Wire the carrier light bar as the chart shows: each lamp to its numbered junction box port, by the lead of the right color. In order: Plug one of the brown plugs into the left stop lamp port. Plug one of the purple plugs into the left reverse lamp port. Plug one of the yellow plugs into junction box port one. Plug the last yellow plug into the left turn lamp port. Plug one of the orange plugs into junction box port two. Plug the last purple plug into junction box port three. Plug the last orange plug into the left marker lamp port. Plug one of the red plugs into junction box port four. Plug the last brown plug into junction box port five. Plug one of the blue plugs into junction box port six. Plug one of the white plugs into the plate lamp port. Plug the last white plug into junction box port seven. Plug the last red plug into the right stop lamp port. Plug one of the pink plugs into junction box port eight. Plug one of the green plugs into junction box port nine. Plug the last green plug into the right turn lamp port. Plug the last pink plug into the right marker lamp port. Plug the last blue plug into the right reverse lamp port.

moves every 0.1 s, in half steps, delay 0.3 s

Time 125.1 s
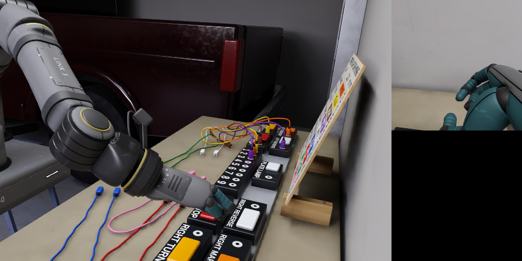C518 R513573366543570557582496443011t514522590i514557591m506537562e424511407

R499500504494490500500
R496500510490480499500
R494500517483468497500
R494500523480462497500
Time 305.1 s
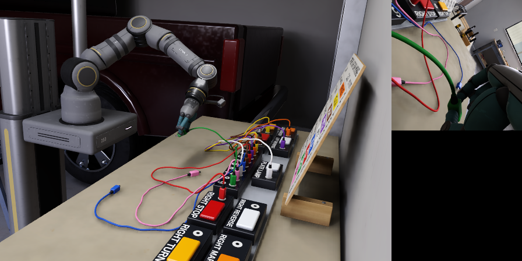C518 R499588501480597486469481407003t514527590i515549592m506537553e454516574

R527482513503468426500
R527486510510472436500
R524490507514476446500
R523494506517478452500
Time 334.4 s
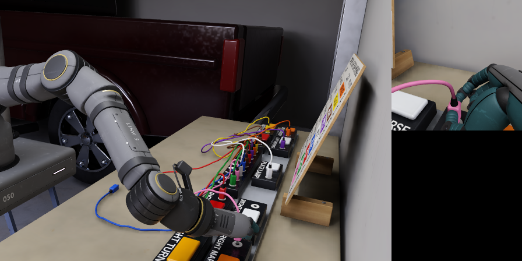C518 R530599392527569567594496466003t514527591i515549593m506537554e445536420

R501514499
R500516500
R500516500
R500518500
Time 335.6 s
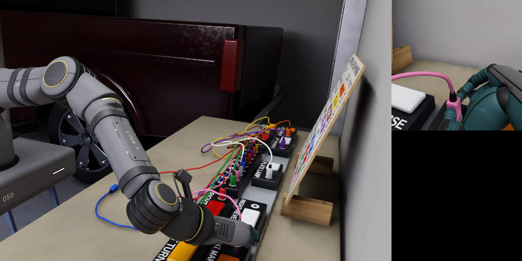C518 R530603392528569567594495466003t517527590i516549592m506537554e445539419

hold
R500508500t500510495i502489494
R499498499t499500500i500499500
R500494500t499499500i499501500
Rt499498500i498502500
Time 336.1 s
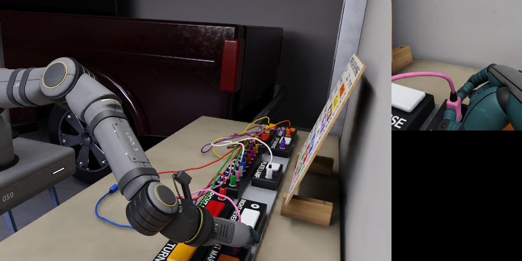C518 R530603392528569567594495466003t517527590i516549592m506537554e445539419

R500494500t500498500i499503500
R499492496t500497500i500503500
R493488484t499495500i499506499m500499503
R485480465t498497500m500500505
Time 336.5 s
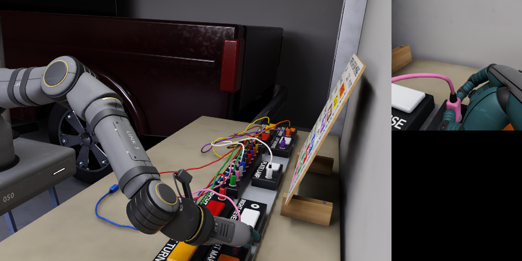C518 R530603392528569567594496466006t517525590i516551593m506537554e445539419

R475462438t498499500
R466440418t498501500m500500505
R464416409m499500504
R464396415
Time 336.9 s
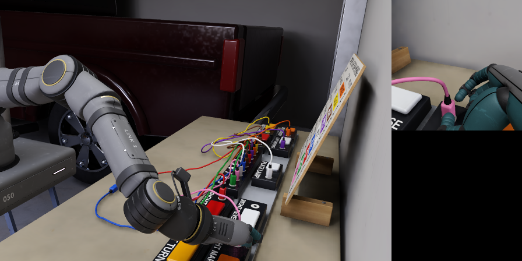C518 R529601389528569567594496466013t516521590i515556592m506537557e445538418

R469376435496496499500m500500502
R472368460493488496500i500499500
R469386494482466490500m500500501
R463418525470446484500
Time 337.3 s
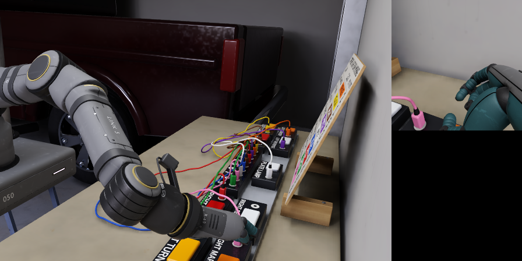C518 R524588376528569567594496466012t514522590i515557592m505537561e441536412

R456452549462428479500
R449472565458420472500
R442486578459414467500
R435494587459412464500
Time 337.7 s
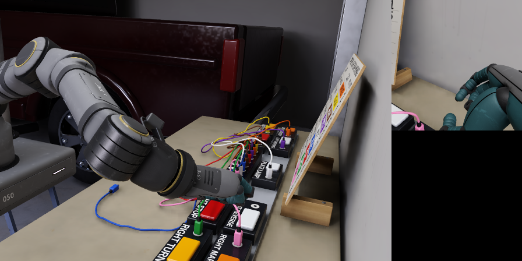C518 R518572375520575564598488484012t514522590i515556592m505537562e438530409

R429498593462410462500
R426502599463410457500e501458561
R423504601468410456500
R422506603471410453500
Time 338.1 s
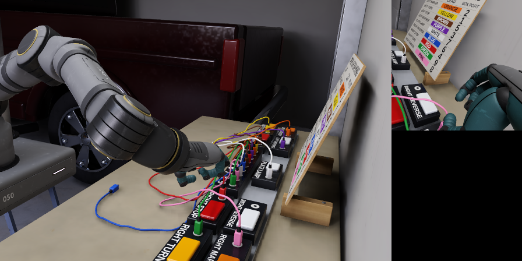C518 R509570386507586551591474531012t514522590i515556592m505537562e437525413

R419510606475410452500e481446561
R417512607478410452500e470442555
R416516609480410449500
R416520609485410448500
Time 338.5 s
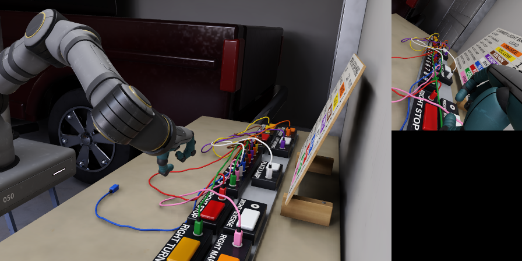C518 R498571401508593537559466573012t514522590i515556592m505537562e437518423

R416524609489408446500
R415528607492408446500
R416534606495408446500
R418538601500410446500
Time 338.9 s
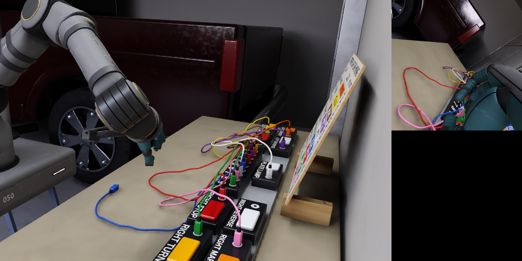C518 R486573418518593532509466594012t514522590i515556592m505537562e432509431

R420544599504412448500
R426548593507414448500
R433550583509420452500
R442550569512428458500
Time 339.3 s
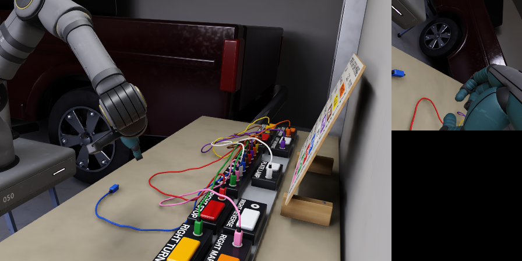C518 R474578434527588540456475586012t514522590i515556592m505537562e426503438

R452550556511438463500
R460552548511446469500
R464564541510454473500
R470578535510460479500
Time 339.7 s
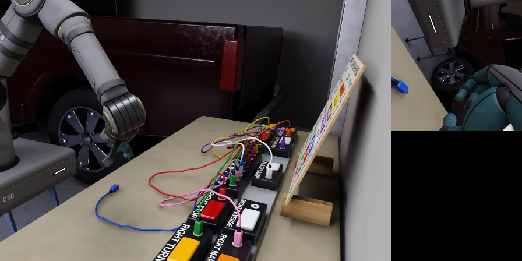C518 R464585448529578556420488559012t514522590i515556592m505537562e424500442

R477588525506472486500
R486584517e545544514
R491562508501494496500
hold
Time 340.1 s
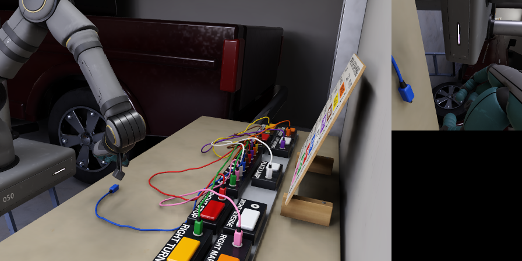C518 R459595455524571566407498536012t514522590i515556592m505537562e426503444

hold
hold
hold
hold
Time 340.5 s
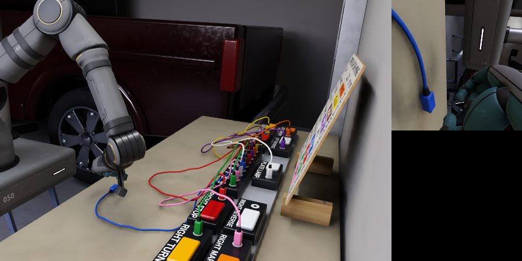C518 R457605457523569568405500532012t514522590i515556592m505537562e432508445

R500520497500498500500
R500540497499496501500
R501552499
R501550499
R500536500
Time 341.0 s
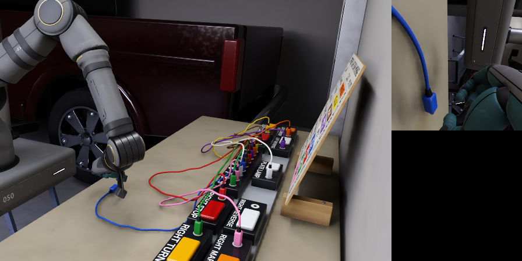C518 R457606457523569568405500532012t514522590i515556592m505537562e433509445

hold
hold
hold
hold
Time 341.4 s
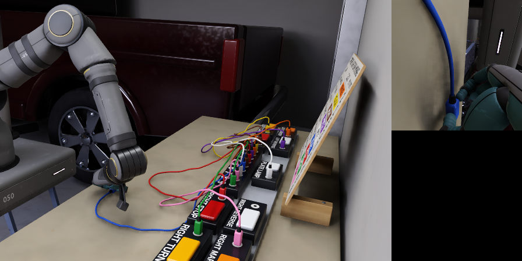C518 R457614457521570568405499530012t514522590i515556592m505537562e437514445

Rt500503500i500497500
Rt500505500i500495500
hold
Ri501495500
Ri501495500
Rt501502500i501495500
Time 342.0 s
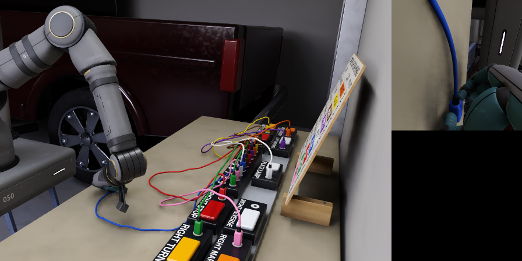C518 R457614457521570568405500530009t514524590i515554592m505537562e438515445

Rt500501499i500497498
Rt501509495i502491494m500500498
Rt502515491i503485489m500500497
Rt501512494i502488493
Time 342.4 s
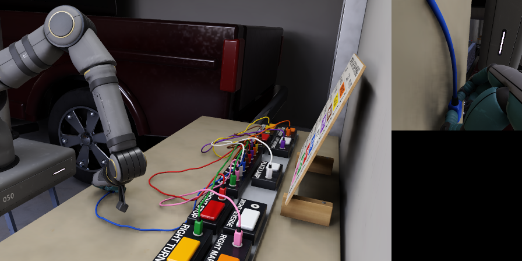C518 R457614457521570568405500530004t514526591i515550592m505537562e438515445

Rt502512493i502488492m500500497
Rt502514492i502486491m500500497
Rt502515491i500485490
Rt502514492i502486491m500500497
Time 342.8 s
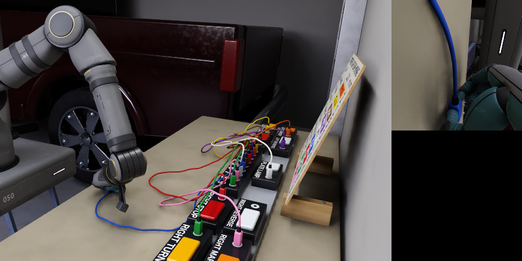C518 R457614457521570568405500530003t515527590i517550591m505537560e438515445

Rt501510495i502490494
Rt501506497i501494497m500500498
Rt501508496i501492495m500500498
Rt501506497i501494497m500500498
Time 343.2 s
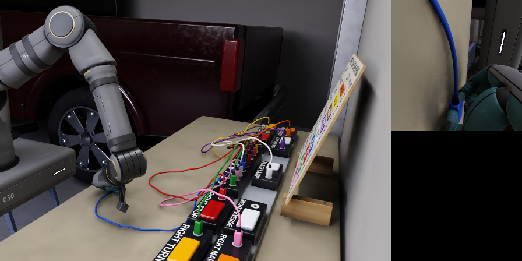C518 R457614457521570568405500530003t515527590i516549591m505537557e438515445

Rt501507497i501493496
R500488497t501506497i501494497m500501498
R500466497
R503432497500502500500
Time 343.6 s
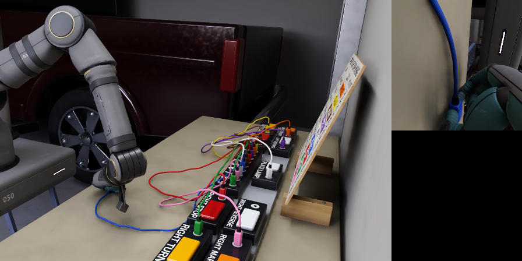C518 R457614457521570568405500530004t515527590i516549591m505537554e438515445

R506398497497508503500t501509497i501492497
R513382496496518510500
R518384493491530517500i501491496
R531396489490544527500t501511495i501489494
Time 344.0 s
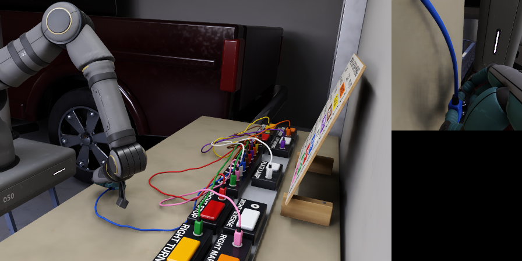C518 R457610456522570568405500531004t515527590i516549591m505538552e435512445

R542406486489558534500t501513493i502487492
R557414480487570541500t502515492i503486491
R569420473487580547500t502517491i504484490
R581426471488586551500t502515492i503486491
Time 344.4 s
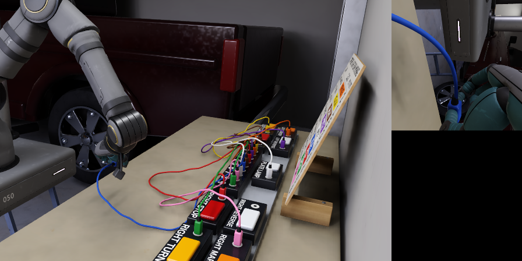C518 R460593455525575562410495543004t515527590i515549592m505538552e425502445

R591436466494590554500t502517491i503484490e504502499
R596444464498592555500t502519489i504483488e516510501
R599454464501592555500
R603464462504592555500
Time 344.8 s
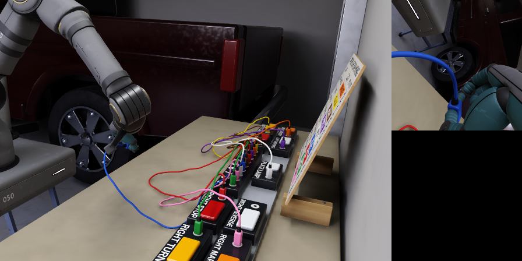C518 R470581451528585545437481575004t515527590i515549592m505538552e421498444

R605474461508592557500
R606482459512594555500
R608490458515594555500
R608498458521594552500
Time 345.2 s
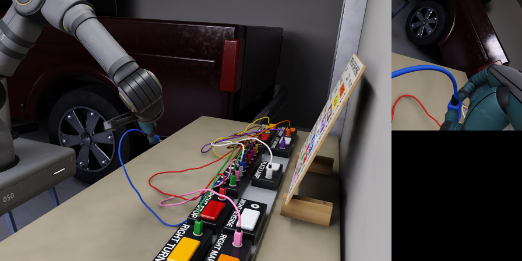C518 R485573445520593532487470594004t515527591i515549592m505538552e424500443

R608506458524594550500
R608516458528594548500
R606524459529594547500
R603532459534594545500
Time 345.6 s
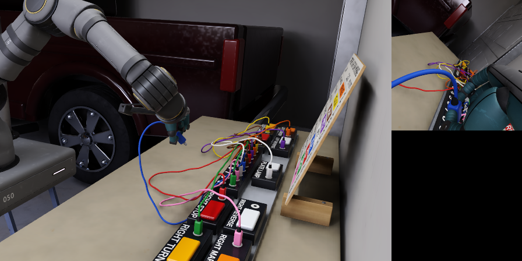C518 R501571439507594532542468585004t515527591i515549592m505538552e430505442

R599540461535592541500
R591546464537588537500
R579550466535580530500
R568552472534572526500
